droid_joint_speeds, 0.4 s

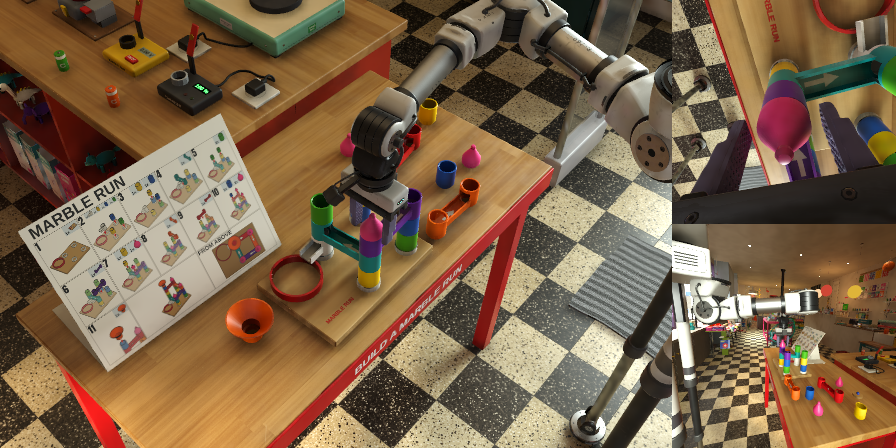R joints 32 98 -96 113 -85 81 4, 656 184 184, 0 0 -100, 97 -24 0, 58. Torso joints 674. Base. Camera 317 968 1145, 31 -59 -74, -89 -46 0

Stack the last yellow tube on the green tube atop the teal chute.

[0.00, 0.01, 0.01, 0.00, 0.01, 0.01, 0.00, 0.38, 0.000, 0.000, 0.000, 0.000]
